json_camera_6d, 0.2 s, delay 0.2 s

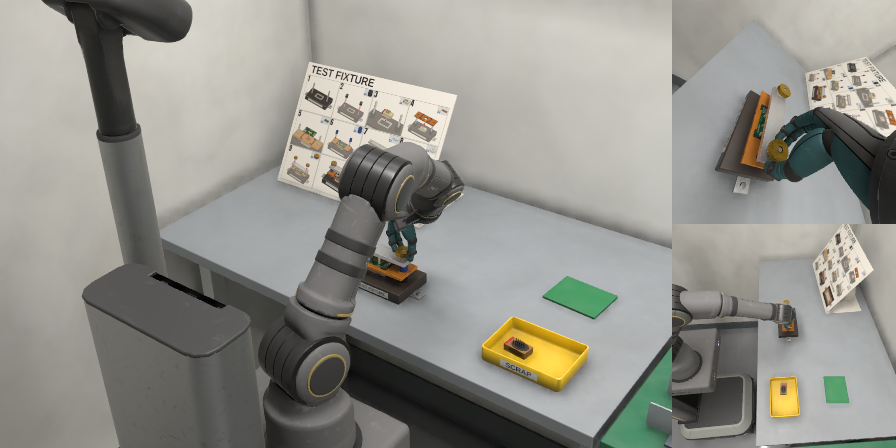R 129 51 1610, 5 86 50, -46 -42 78, 30, tips 13 17 104, 20 60 105, 5 60 105. Base. Camera 952, -5 -86 -50
{"arm": {"position": [0.129, 0.051, 1.610], "rotation": [-0.887, 0.272, -0.373, -0.459, -0.425, 0.781], "gripper": 0.030, "thumb": [0.013, 0.017, 0.104], "index": [0.020, 0.060, 0.105], "middle": [0.005, 0.060, 0.105]}, "base": [0.000, 0.000, 0.000]}

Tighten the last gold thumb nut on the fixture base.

{"arm": {"position": [0.129, 0.051, 1.610], "rotation": [-0.887, 0.272, -0.373, -0.459, -0.425, 0.781], "gripper": 0.009, "thumb": [0.015, 0.037, 0.099], "index": [0.019, 0.050, 0.103], "middle": [0.005, 0.052, 0.102]}, "base": [0.000, 0.000, 0.000]}
